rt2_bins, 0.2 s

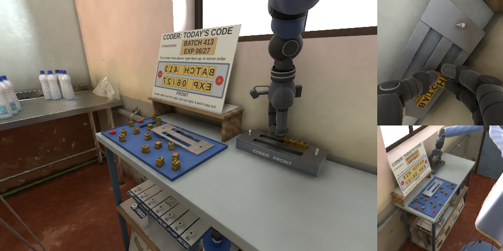R 885 -351 75, 24 4 -97, 79 58 22, 6, tips 0 -15 176, 15 11 176, -15 18 178. Base. Camera 313 -606 320, 58 73 -36, 78 -63 -2

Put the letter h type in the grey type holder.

0 128 127 127 126 127 126 255 128 128 128 128 128 128 128 128 128 128 128 128
